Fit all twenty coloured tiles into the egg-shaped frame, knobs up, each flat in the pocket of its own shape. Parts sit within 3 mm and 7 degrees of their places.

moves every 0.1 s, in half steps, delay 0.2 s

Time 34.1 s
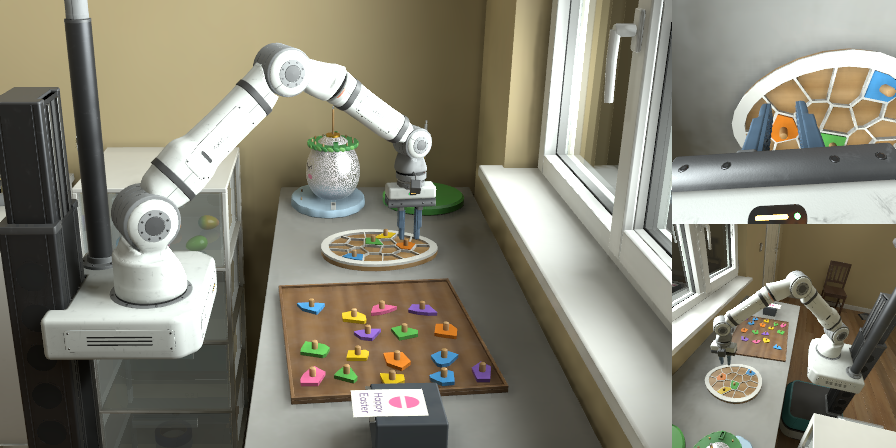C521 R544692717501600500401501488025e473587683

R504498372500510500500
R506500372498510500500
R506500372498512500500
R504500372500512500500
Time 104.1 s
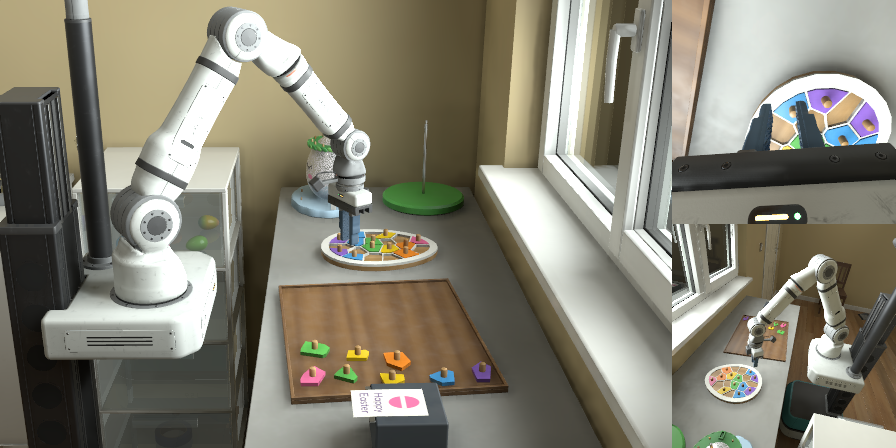C521 R508691708501600501445500584025e451567674

R482500376498532500500
R482500374498532500500
R482500374500532500500
R482500374500532500500
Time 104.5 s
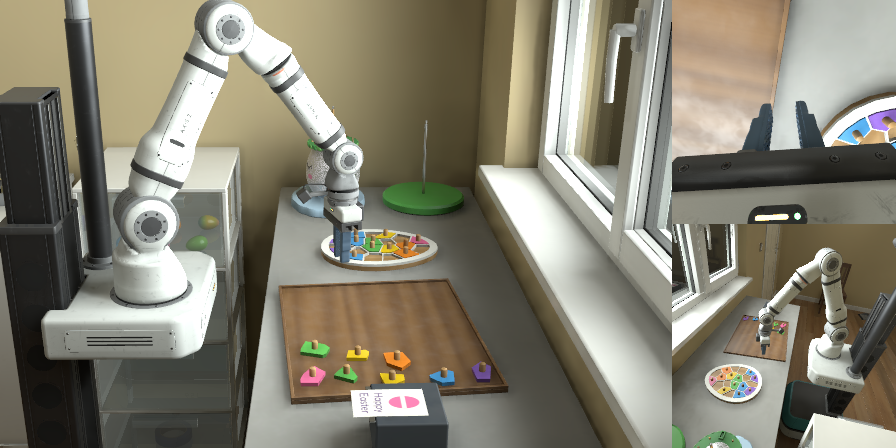C521 R504691682500600500466500594025e446562662

R482500376498532500500
R482498376498532500500
R482500374498532500500
R482500374498532500500
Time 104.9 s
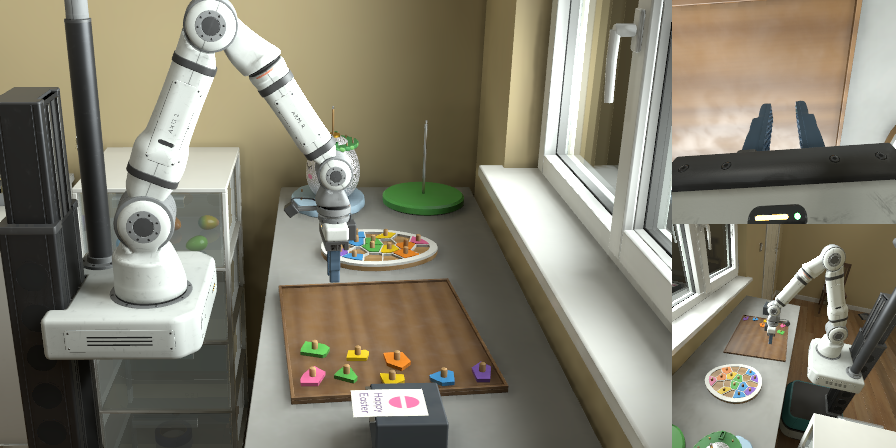C521 R499691656500600501489499599025e442559651

R484502376498532500500
R485506380498532500500
R485510388498530500500
R489514407498524502500
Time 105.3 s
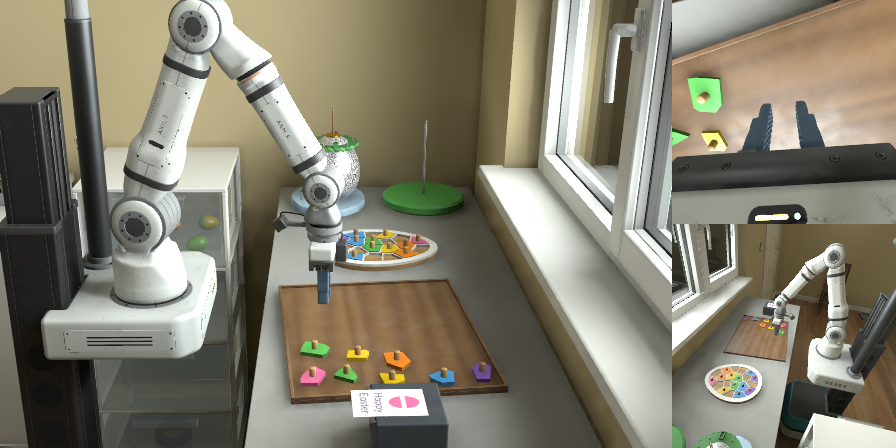C521 R495691630501600501513499599025e439558641

R492518427498518502500
R496520450498510500500
R496516470498506500500
R499510486
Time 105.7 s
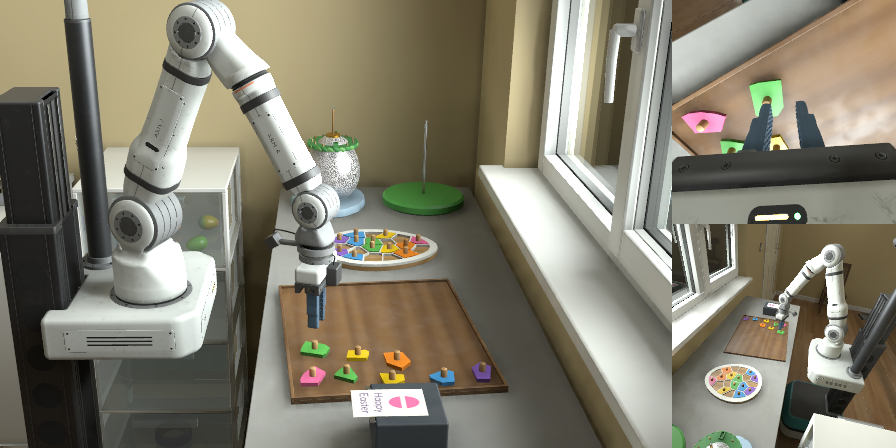C521 R491694610500600500530500595025e441560632

R500504496500500500500
hold
hold
R500508500
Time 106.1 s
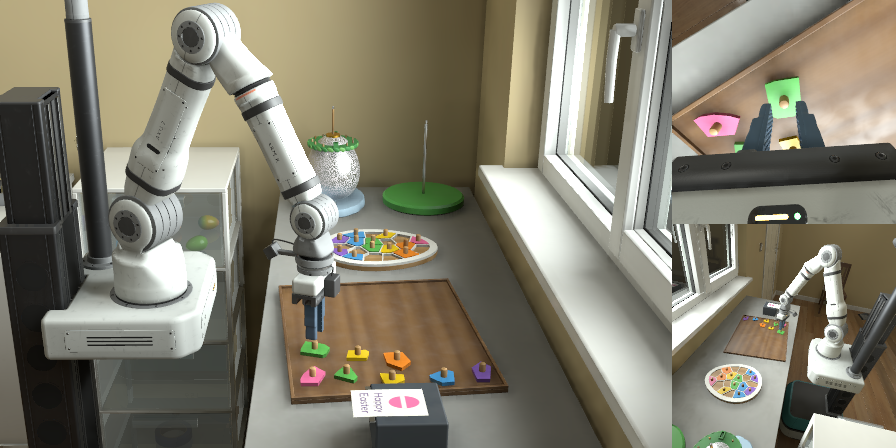C521 R491696606500600500533500594025e443561630

R500516500
R500524500
R500526500
R500522500
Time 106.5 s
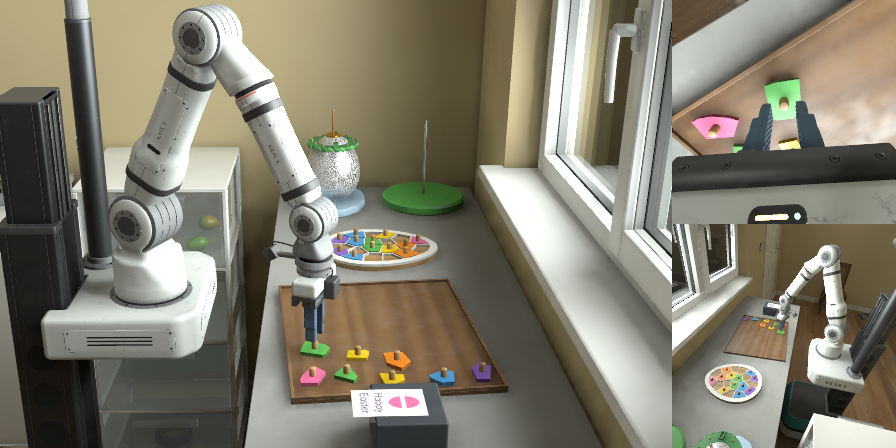C521 R491698606500600500533500595025e444562629

R500514500
R500506500
hold
hold
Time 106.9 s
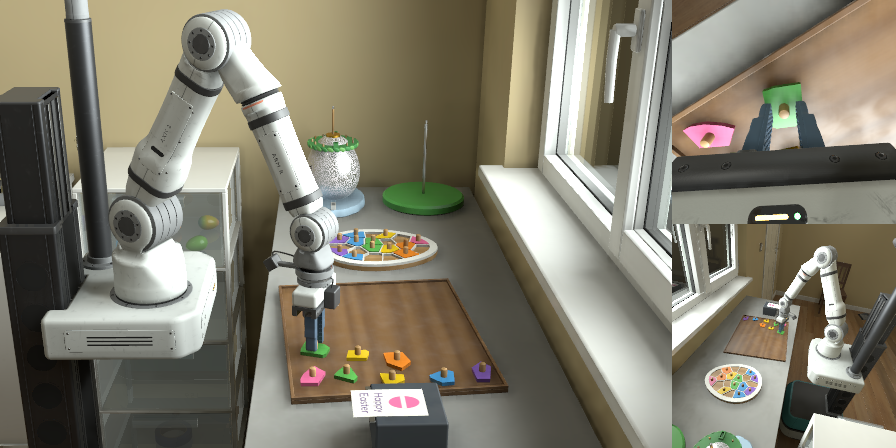C521 R491702606500600500533500595025e448564627

R500500500500500500475
hold
hold
hold
hold
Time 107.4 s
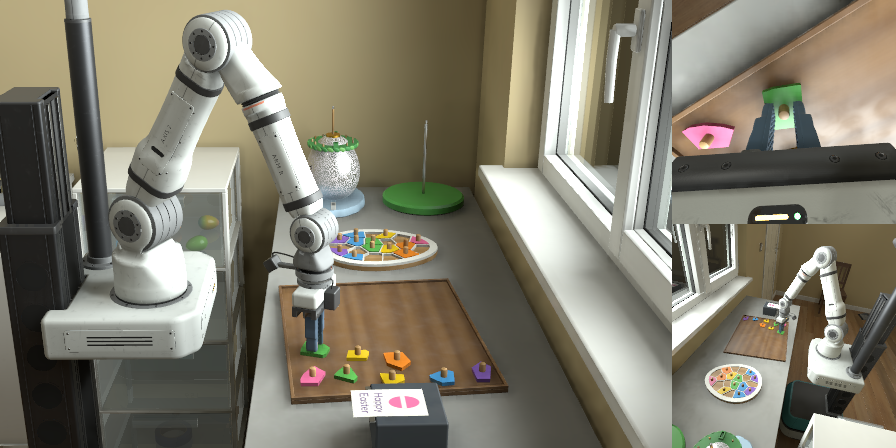C521 R491703606500600500533500595015e448564627

hold
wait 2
R500482502
R501464508500498500500
R509448535500488500500
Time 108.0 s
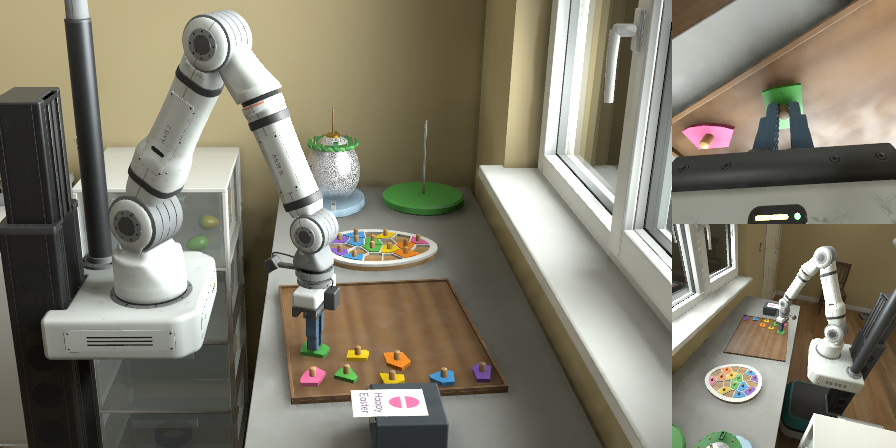C521 R491702606500600500533500595011e448564627

R519442566500474500500
R526452598500458500500
R531470617500446500500
R534486625500440500500
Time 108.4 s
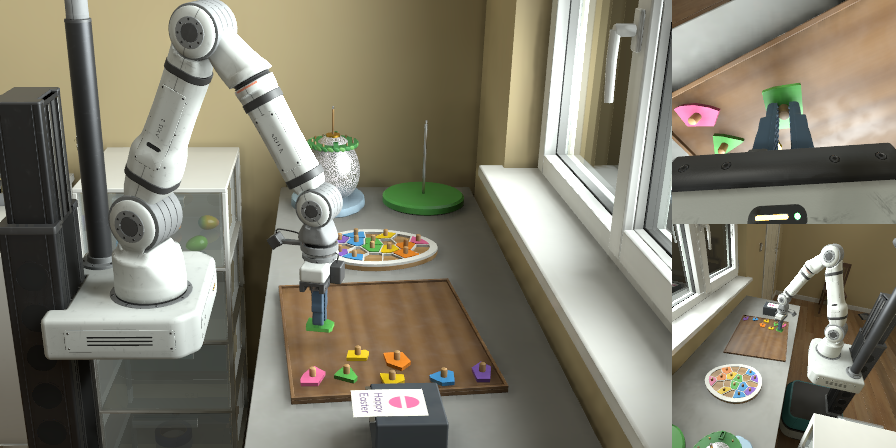C521 R494692616501600499520500598011e441560634

R536494627502438500500
R536498629502438500500
R536500629502438500500
R536502629502438500500
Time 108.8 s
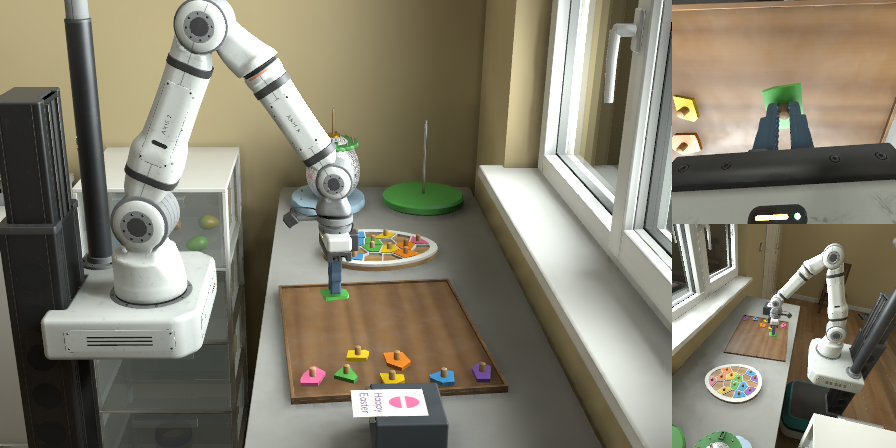C521 R501689642500600499478501597011e441559644

R536502629502438500500
R534502629502438500500
R536502629502438500500
R536502629502438500500
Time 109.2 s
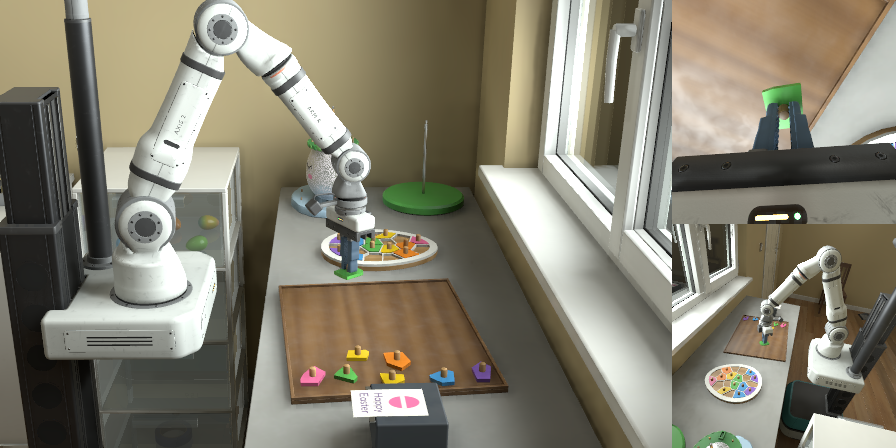C521 R509689669500600499438501578011e446561655

R536504629502438500500
R534506625500440500500
R533510617500444500500
R528516599502454500500
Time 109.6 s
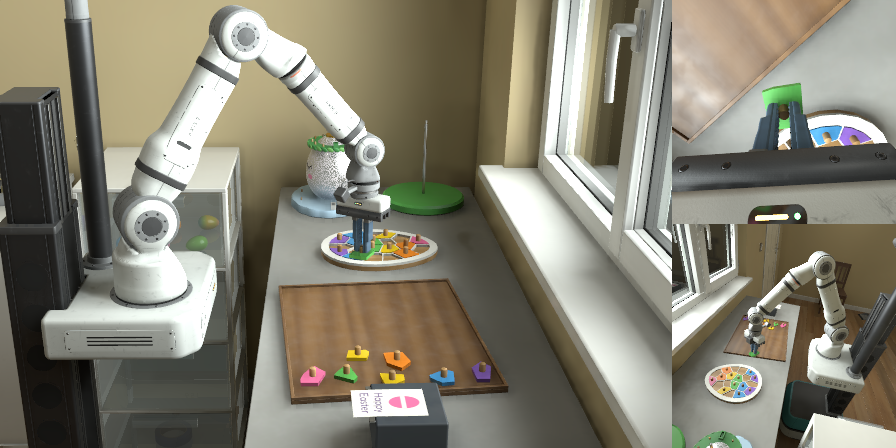C521 R517689695500600499410500544011e453566667

R522520578502466500500
R516520551502478500500
R510518531502488500500
R505510512
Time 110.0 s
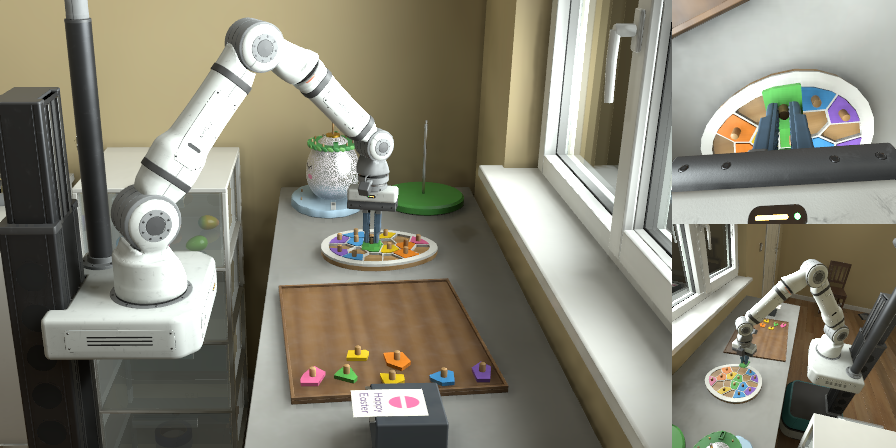C521 R522692714500600499401500515011e459574678

hold
hold
hold
R500510500
R500518500
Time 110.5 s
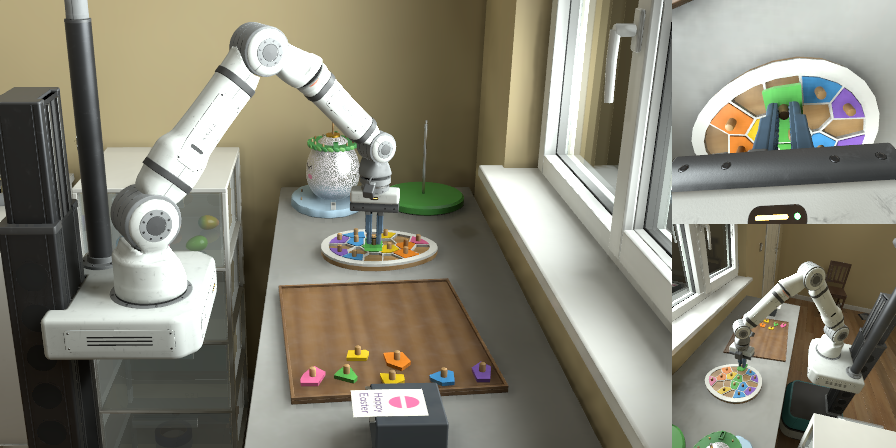C521 R523694717500600500401500512011e462576681

R500524500
R500524500
R500520500
R500516500
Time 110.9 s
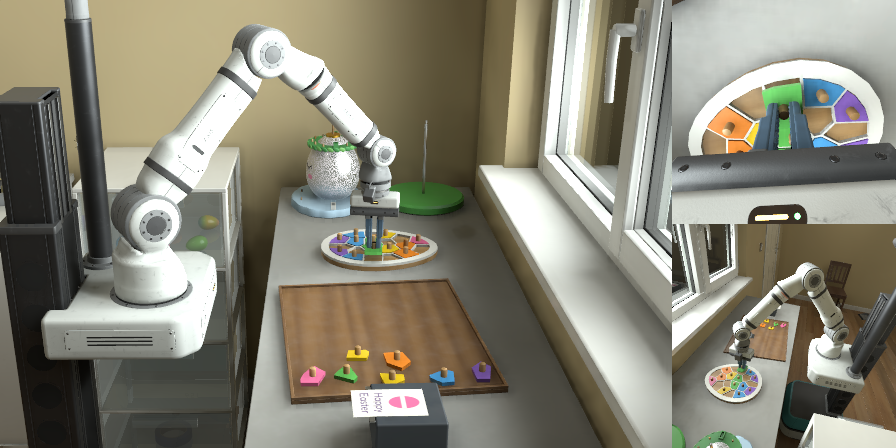C521 R524697717500600500401500512011e463578681

R500512500
R500510500
hold
hold
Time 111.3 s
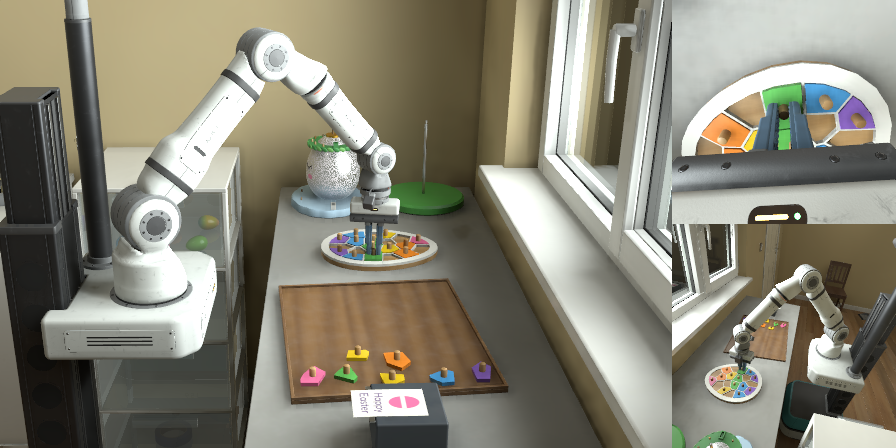C521 R524701717500600500401500512011e465579682

hold
R498500500500500500514
hold
R500500500
hold
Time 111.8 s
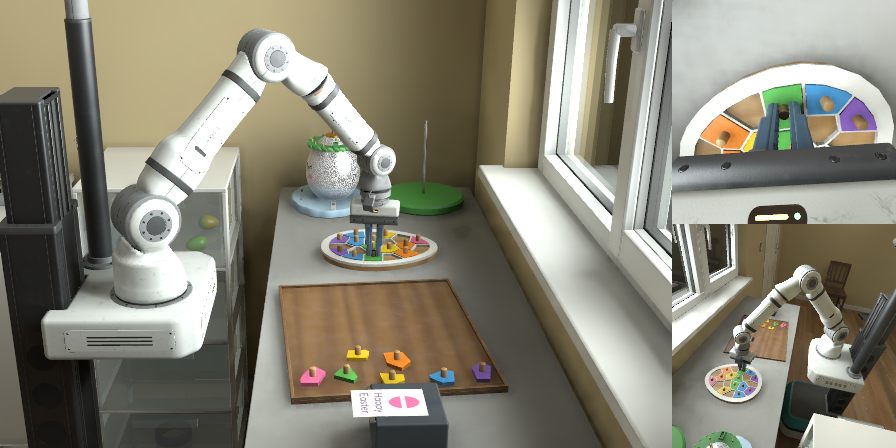C521 R523701717500600500401500512014e465579683

hold
hold
R500482498
R499466488
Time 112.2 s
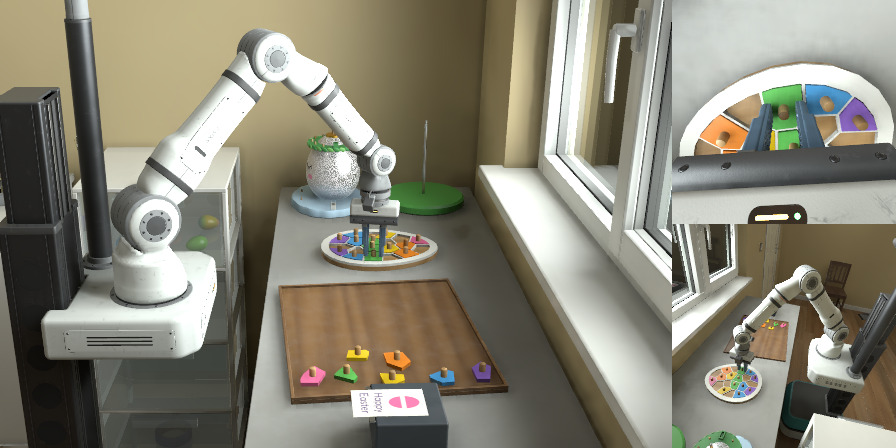C521 R523701717500600500401500512025e465580683

R495456456500502500500
R492456421500504500500
R490466391500506500500
R488480377498508500500
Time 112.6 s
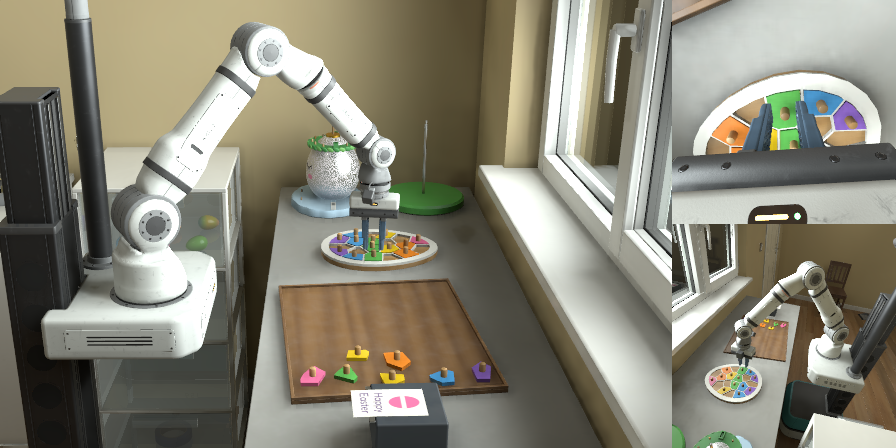C521 R523695711500600500401500513025e462576679

R488492369498508500500
R488496369500508500500
R488498369500508500500
R488498369498508500500
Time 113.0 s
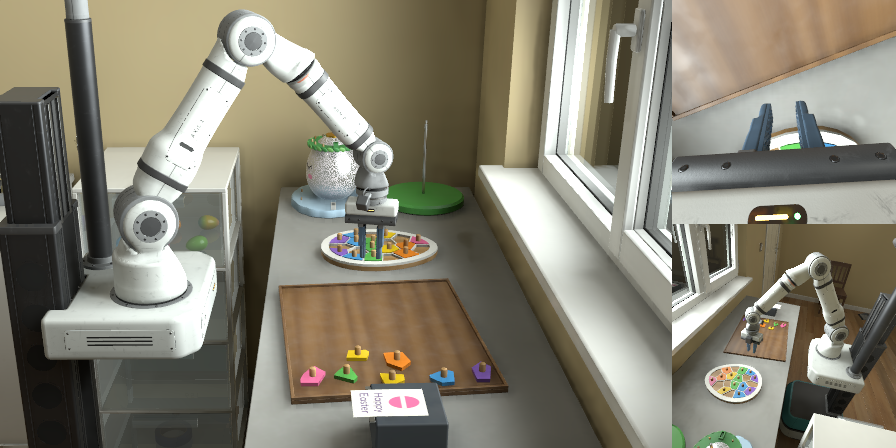C521 R520691685500600500402500518025e457568666

R488500369498508500500
R488500367498508500500
R488500367498510500500
R488500369498508500500
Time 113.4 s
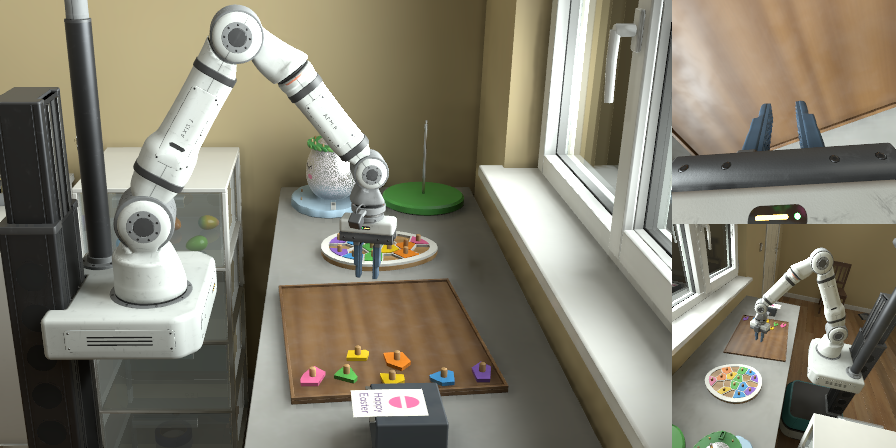C521 R517691658500600500403500524025e454565653

R488500369500508500500
R490502369500508500500
R492506373498508500500
R491510381498508500500
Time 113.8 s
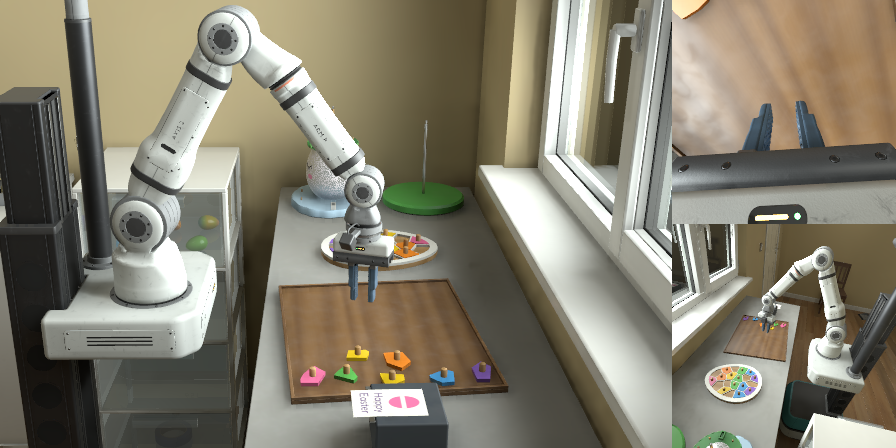C521 R514691630501600501405500530025e452564642

R492514399498506500500
R494518419498504500500
R498518446498504500500
R499516468
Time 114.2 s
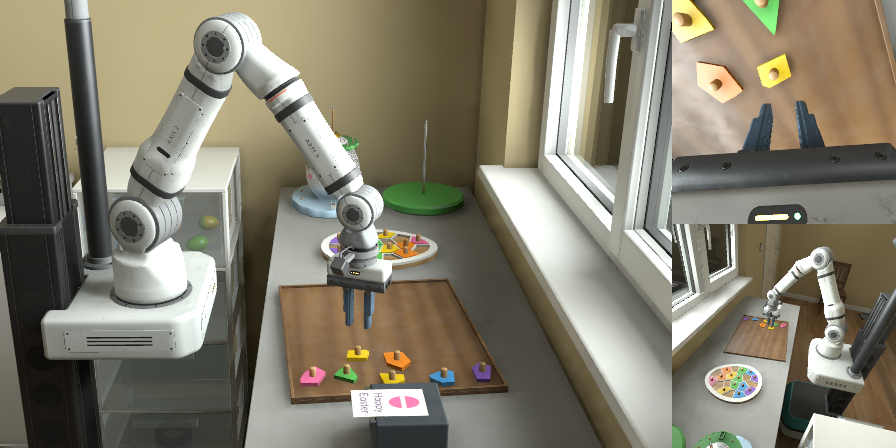C521 R511693607501600500406501535025e452565631

R499510486
hold
hold
hold
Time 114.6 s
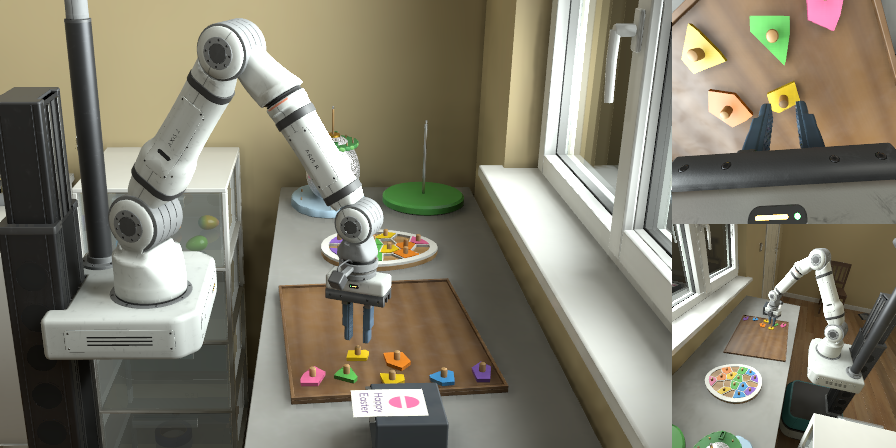C521 R511696601501600500407501536025e455567626

R500508500
R500518500
R500524500
R500524500
R500520500
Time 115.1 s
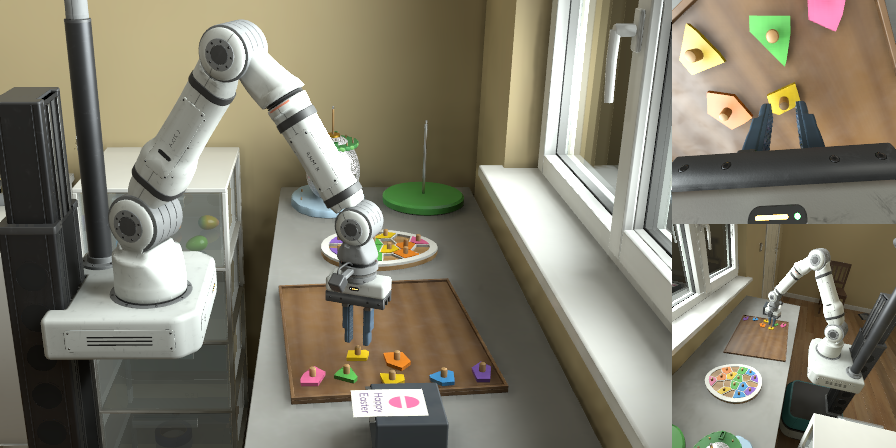C521 R511698601501600500407501536025e456568626

R500516500
hold
hold
R500500500500500500475
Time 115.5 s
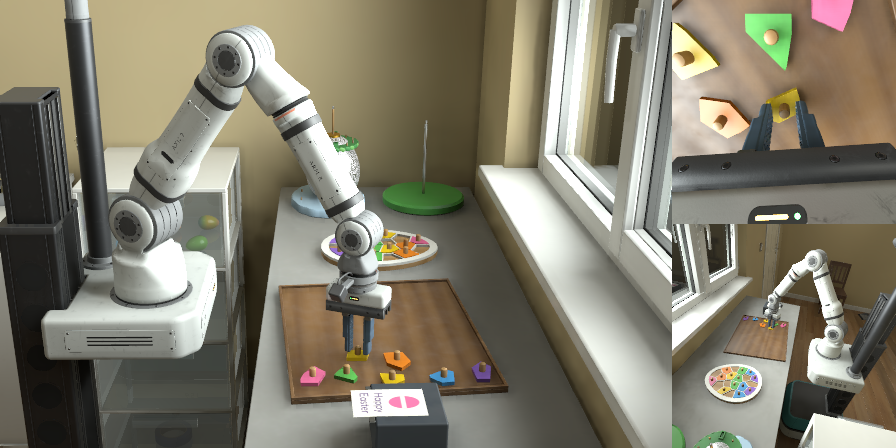C521 R511702601501600500407501536025e459570625

hold
hold
hold
hold
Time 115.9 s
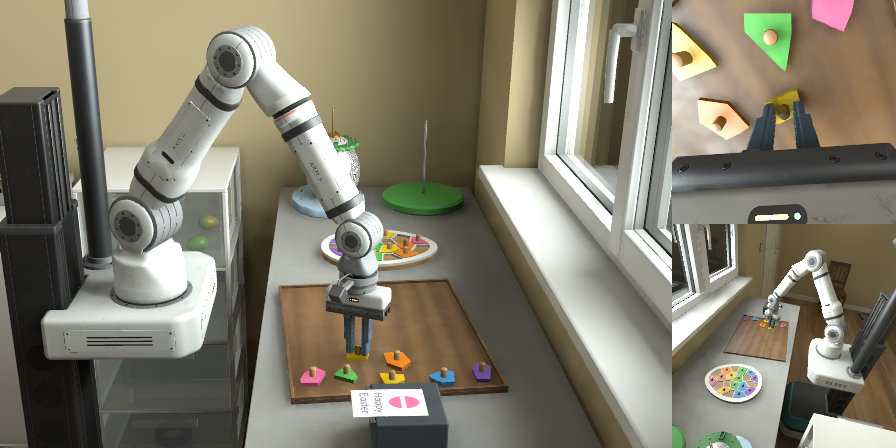C521 R511703601501600500407501536014e459570625

hold
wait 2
R500482502
R499464508
R503448534500506500500
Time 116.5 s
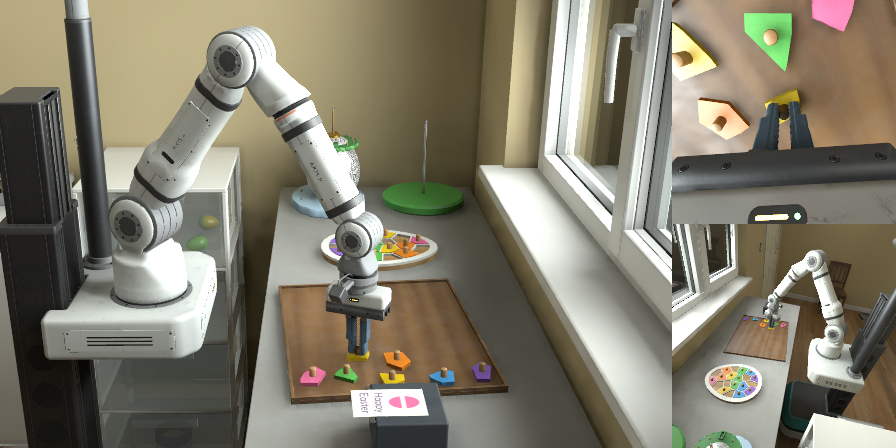C521 R511702601501600500407501536011e459570625

R509444567500514500500
R514454599500524500500
R517468620500532500500
R518484628502536500500
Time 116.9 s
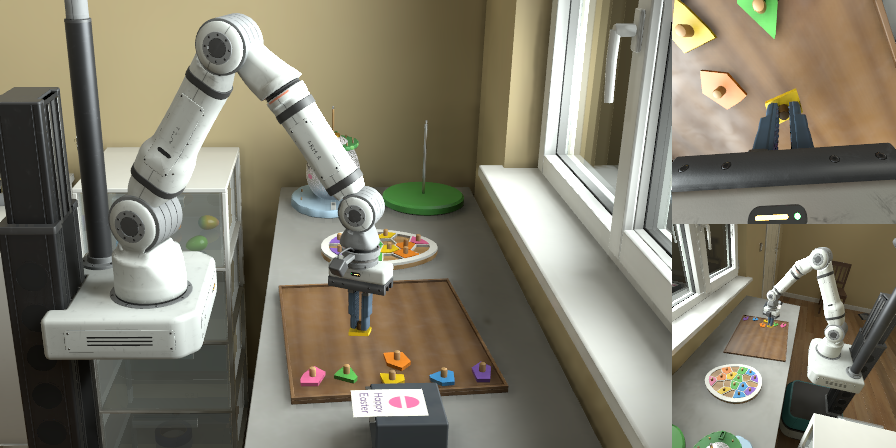C521 R513692611501600499409501542011e453566630

R518494630502536500500
R518500630502534500500
R518500632502534500500
R518500632502536500500
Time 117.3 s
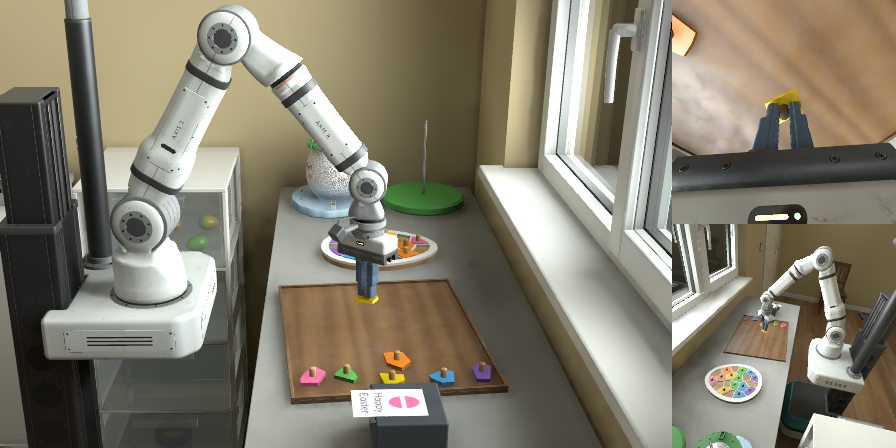C521 R517689637501600499423501564011e451564642

R518500630502536500500
R520502630502536500500
R520502630500536500500
R520502632500536500500
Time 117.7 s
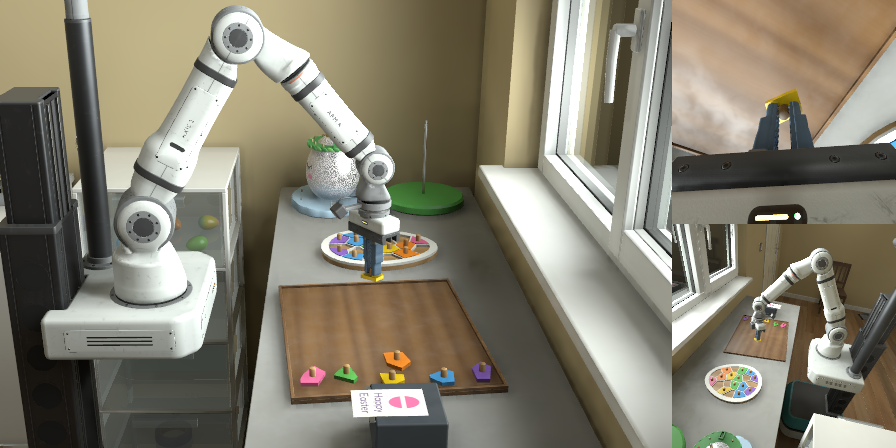C521 R521689664501600499441501581011e454565653

R520502632502534500500
R520500630502534500500
R518500630502536500500
R520502632502536498500
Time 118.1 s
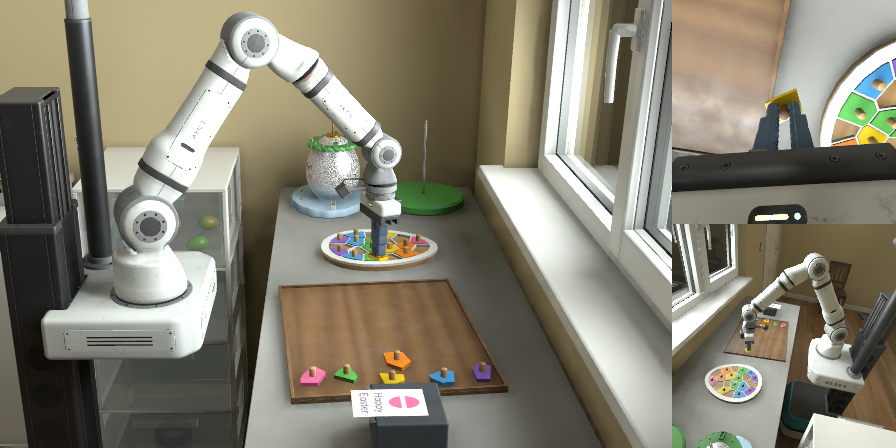C521 R525689692500600499464501593011e458569666

R520504630502534498500
R518506626502534500500
R517510618500532500500
R514514599500526500500
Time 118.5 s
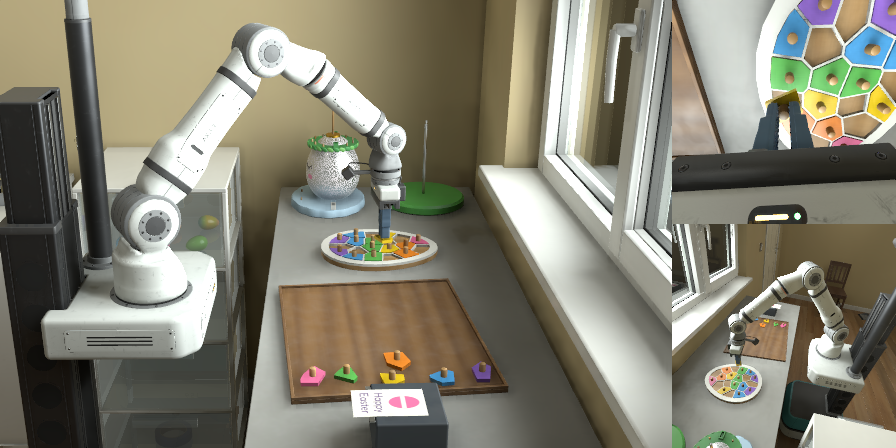C521 R530689719501600500488500599011e463576679

R510516577502520500500
R508516551502512500500
R504516530502506498500
R503510514
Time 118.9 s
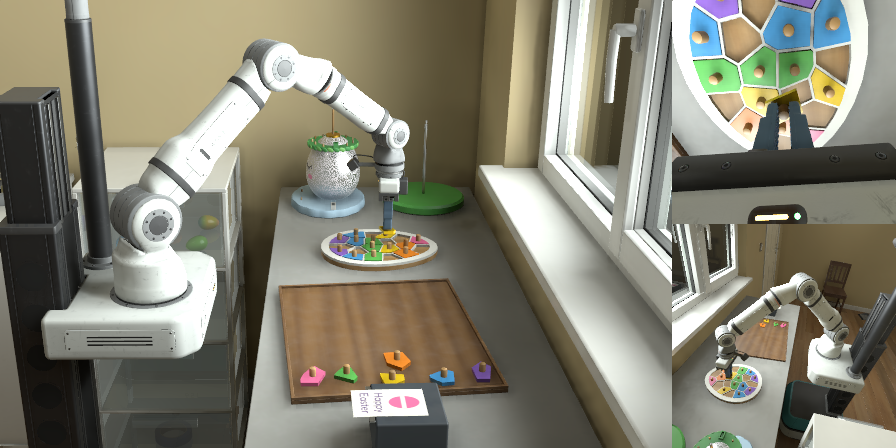C521 R533692738500600500506500600011e467586691

R500504504500500500500
R500500500
hold
R500500500
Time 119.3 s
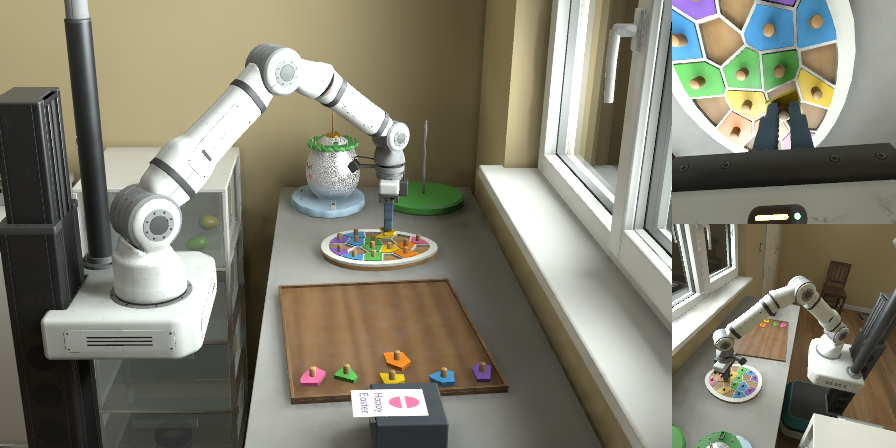C521 R533694741500600500508500600011e468589693

R500508500
R500518500
R500524498
R500524498
R500520500
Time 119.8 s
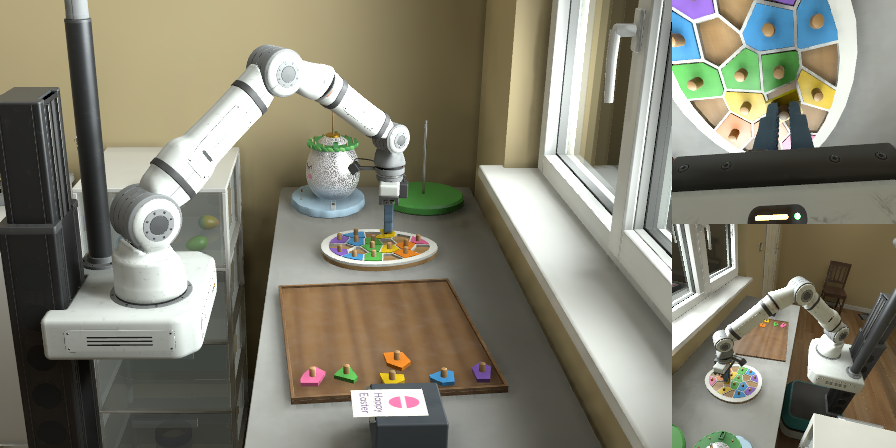C521 R533696741500600500508500600011e468590694

R498516500
R500512500
R500508500
R500504500
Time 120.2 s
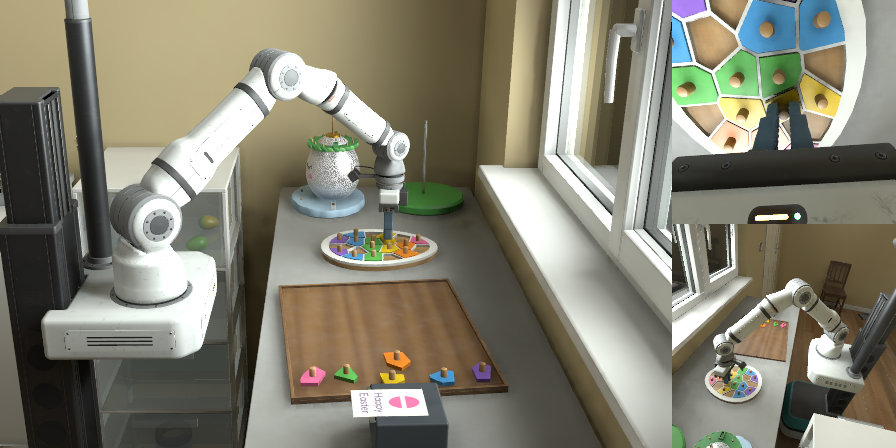C521 R533700741500600500508500600011e470591695

hold
hold
R500500500500500500514
hold
hold
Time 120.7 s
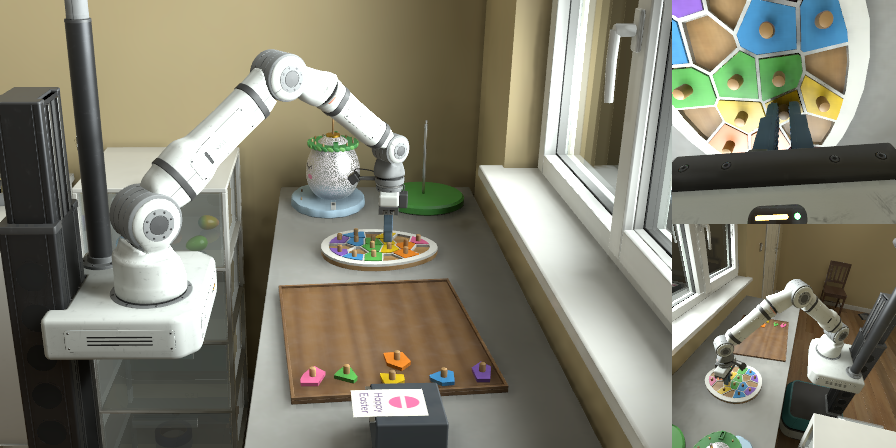C521 R533701741500600500508500600011e470592695

hold
hold
hold
hold
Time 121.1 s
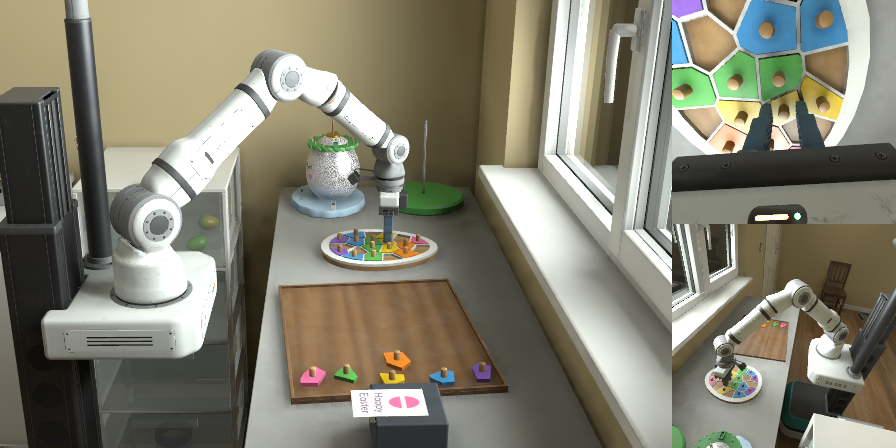C521 R533701741500600500508500600025e470592695

hold
R500482498
R499466490
R499454456
R498458420
R499468390
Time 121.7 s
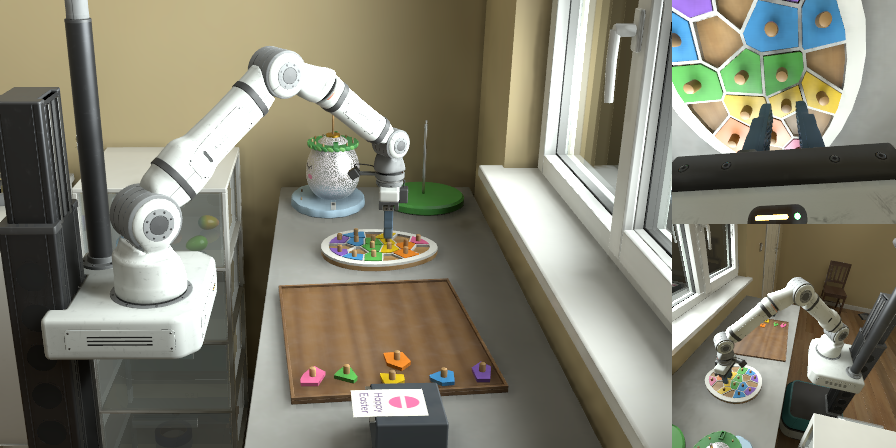C521 R533697739501600500507500600025e469590694

R498480375
R498490367
R498496367
R498498367
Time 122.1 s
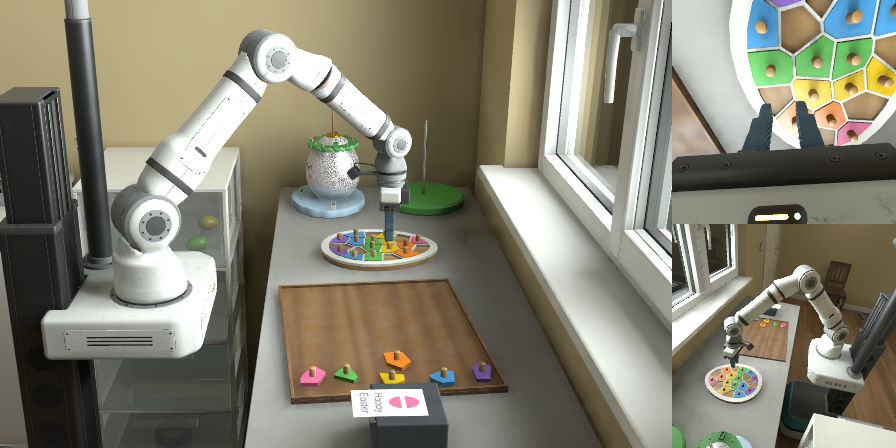C521 R532691716501600500507500600025e466580682

R498498369
R498500367500498500500
R498500367
R498500367
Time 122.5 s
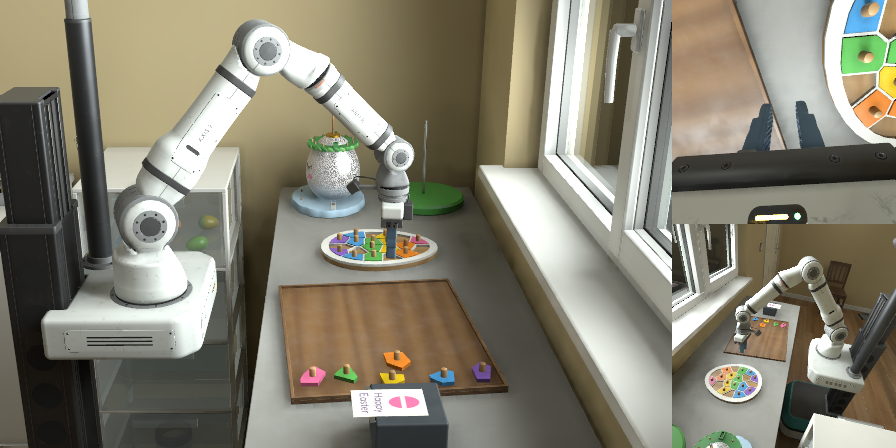C521 R532691688500600500507499600025e464573668

R498498369
R498500369
R500500370
R498500367498498500500
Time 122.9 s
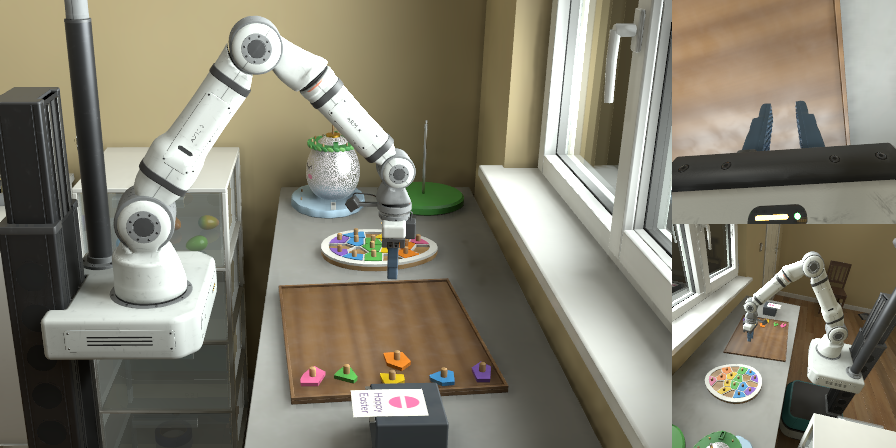C521 R531691660501600501507499600025e462570655

R498498367
R498500367
R500502370
R500506374
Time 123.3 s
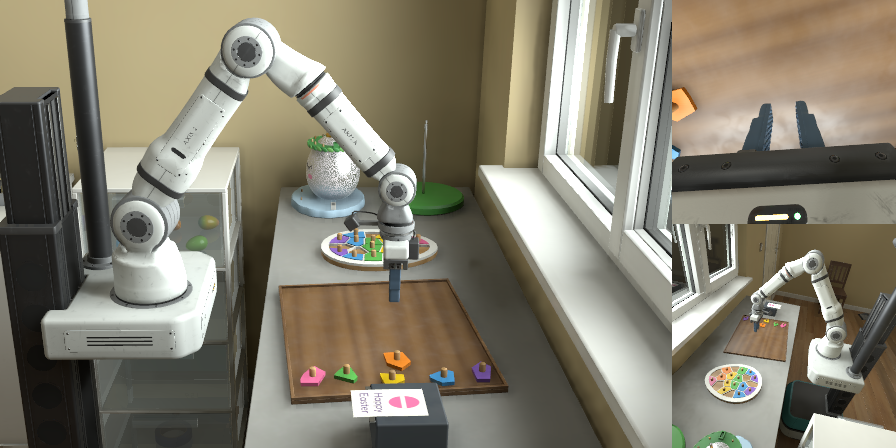C521 R530691632501600501506499600025e462569642

R499508382
R500512400
R500516420
R500518448
